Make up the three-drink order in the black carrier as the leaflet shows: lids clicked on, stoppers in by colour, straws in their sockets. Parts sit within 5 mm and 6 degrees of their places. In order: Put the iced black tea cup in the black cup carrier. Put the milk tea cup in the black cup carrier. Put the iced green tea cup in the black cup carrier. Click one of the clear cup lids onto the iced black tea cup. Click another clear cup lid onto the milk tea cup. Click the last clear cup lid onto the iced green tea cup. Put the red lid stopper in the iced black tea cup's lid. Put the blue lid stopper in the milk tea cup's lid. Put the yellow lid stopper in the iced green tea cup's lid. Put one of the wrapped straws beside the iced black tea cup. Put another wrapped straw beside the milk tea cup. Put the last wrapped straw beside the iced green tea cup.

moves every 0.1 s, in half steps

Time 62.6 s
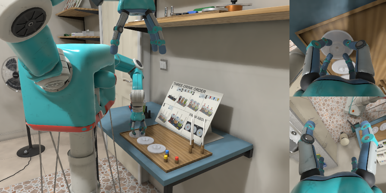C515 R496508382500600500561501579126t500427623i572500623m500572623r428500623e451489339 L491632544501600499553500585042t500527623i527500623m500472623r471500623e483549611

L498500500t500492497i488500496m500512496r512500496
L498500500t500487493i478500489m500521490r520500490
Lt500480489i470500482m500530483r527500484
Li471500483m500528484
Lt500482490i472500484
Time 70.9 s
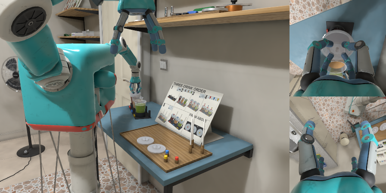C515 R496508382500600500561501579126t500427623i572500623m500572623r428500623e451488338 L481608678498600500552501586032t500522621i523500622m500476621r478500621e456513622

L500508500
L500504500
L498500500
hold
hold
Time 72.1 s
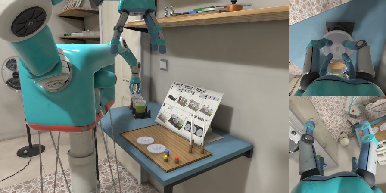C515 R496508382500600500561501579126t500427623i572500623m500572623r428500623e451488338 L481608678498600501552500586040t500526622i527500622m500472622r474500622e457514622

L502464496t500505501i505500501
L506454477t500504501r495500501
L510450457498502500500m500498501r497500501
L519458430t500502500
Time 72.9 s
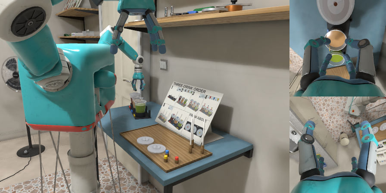C515 R496508382500600499561501579126t500427623i572500623m500572623r428500623e451488338 L488595655499600501554500584052t500533623i532500623m500467623r468500623e442497618

L527504391
L525508391498504500500
L523510391
L521508391500502500500
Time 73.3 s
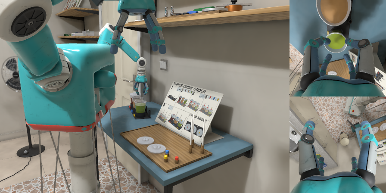C515 R496508382500600499561501579126t500427623i572500623m500572623r428500623e451488338 L494597631499600501557500582052t500533623i532500623m500467623r468500623e442494617

L519510389500504500500e511512505
L517510390
L517510392498502500500
L515510390498502500500
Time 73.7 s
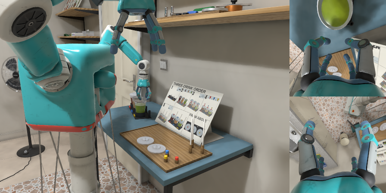C515 R496508382500600500561501579126t500427623i572500623m500572623r428500623e451488339 L499599604499600501559500581052t500533623i532500623m500467623r468500623e446497618

L513510390500504500500
L511510390
L511510390500502500500
L509510389500504500500
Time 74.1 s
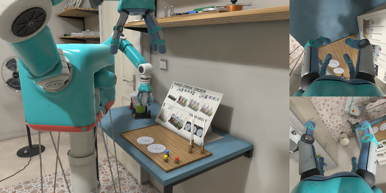C515 R496508382500600500561501579126t500427623i572500623m500572623r428500623e451488339 L501601580500600501561500579052t500533623i532500623m500467623r468500623e457506620

L507512389500504500500e586562495
L505512389500504500500e595566484
L505514389e602570471
L501518391500502502500
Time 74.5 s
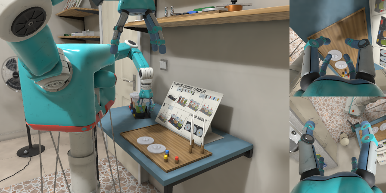C515 R496508382500600499561501579126t500427623i572500623m500572623r428500623e451488338 L503604558500600501563499578052t500533623i532500623m500467623r468500623e478521617

L501522393500504500500
L499528394
L497534396500504500500
L497546412
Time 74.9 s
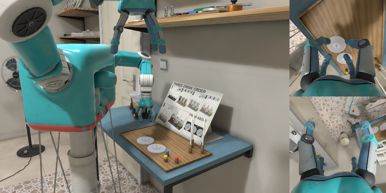C515 R496508382500600499561501579126t500427623i572500623m500572623r428500623e451489339 L503610535500600501565499576052t500533623i532500623m500467623r468500623e498539602

L497554434
L496552464e516546464
L495540488e503526486
L498522500
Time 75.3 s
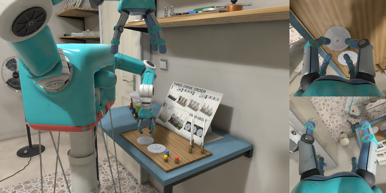C515 R496508382500600500561501579126t500427623i572500623m500572623r428500623e451488338 L502621523500600501565500576052t500533623i532500623m500467623r468500623e503550593

hold
hold
L498496500
hold
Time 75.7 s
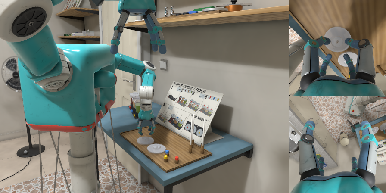C515 R496508382500600500561501579126t500427623i572500623m500572623r428500623e451488338 L502623523500600501566500576052t500533623i532500623m500467623r468500623e503550593

hold
L498510500
L498522498
L498534498
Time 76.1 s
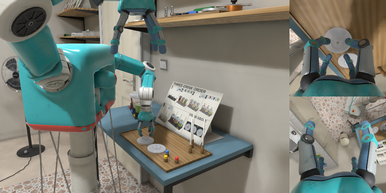C515 R496508382500600500561501579126t500427623i572500623m500572623r428500623e451488338 L502625523500600501565500576052t500533623i532500623m500467623r468500623e502552593

L498538500
L498532502
L498520500
L500508500
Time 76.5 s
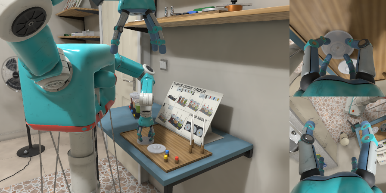C515 R496508382500600500561501579126t500427623i572500623m500572623r428500623e451488338 L502632523500600501566500576052t500533623i532500623m500467623r468500623e501556592

hold
L498500500
Lr499500500
Lt500497500i496500500m500504500r503500500
Lt500489500i488500500m500512500r511500500
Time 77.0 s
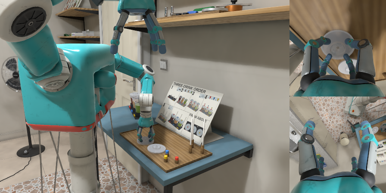C515 R496508382500600500561501579126t500427623i572500623m500572623r428500623e451488338 L502632522500600500566500575049t500531623i531500623m500468623r469500623e501556592

Lt500489500
Lt500495499i492500498m500509498r508500498
Lt500489494i484500492m500518492r516500492
Lt500481489i473500484m500526485r526500485
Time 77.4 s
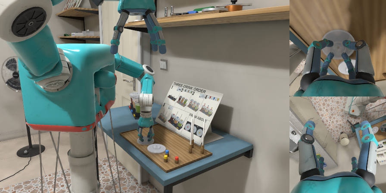C515 R496508382500600500561501579126t500427623i572500623m500572623r428500623e451488338 L502632523500600500566500576035t500525622i523500622m500477622r477500622e501556592

Lt500480490i473500484m500526485r526500485
hold
hold
L500482502
L501462506i474501485r525501486
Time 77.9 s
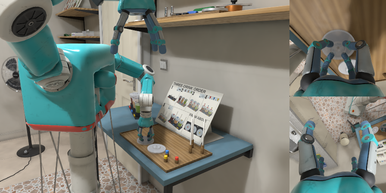C515 R496508382500600500561501579126t500427623i572500623m500572623r428500623e451488338 L502632523500600501566500576034t500525622i523500622m500477622r478500621e501556592

L502444522e500454524
L502432542
L505432564500498500500
L504438582500496500500
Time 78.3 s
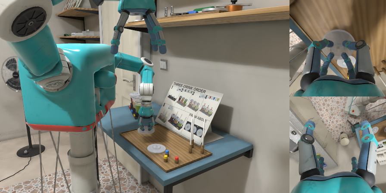C515 R497508382500600500561501579126t500427623i572500623m500572623r428500623e451488338 L503618531500600501565500576034t500525622i523500622m500477622r478500621e498543601

L503446592500496500500i474501485r525501486
L502452596500496500500i474501485r525501486
L500460599500496500500i474502485r525502486
L498464601500496500500i474502485r525502486
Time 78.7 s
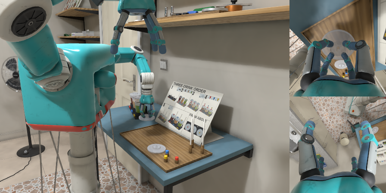C515 R496508382500600500561501579126t500427623i572500623m500572623r428500623e451488338 L504609552500600501563500578034t500525622i523500622m500477622r478500621e481526615

L497468603500496500500i474502485r525502486
L497472603500496500500i474502485r525502486
L493474603500496500500i474502485r525502486
L491474604500496500500i474502485r525502486
